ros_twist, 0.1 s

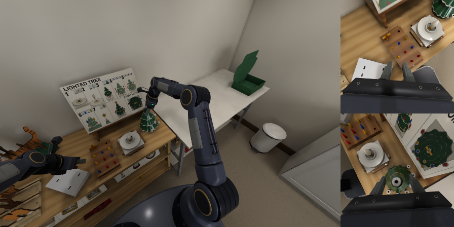R 656 -122 168, 9 43 -90, 97 -22 0, 64. L 450 276 161, 39 -20 -90, -46 -89 0, 29. Base. Camera 47 -33 740, 64 -29 -71, -41 -91 0

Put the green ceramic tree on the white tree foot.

right_twist: {linear: {x: 0.000, y: 0.000, z: 0.000}, angular: {x: 0.00, y: 0.00, z: 0.00}}
right_gripper: {position: 0.024}
left_twist: {linear: {x: 0.000, y: 0.000, z: 0.000}, angular: {x: 0.00, y: 0.00, z: 0.00}}
left_gripper: {position: 0.029}
cmd_vel: {linear: {x: 0.000, y: 0.000}, angular: {z: 0.00}}
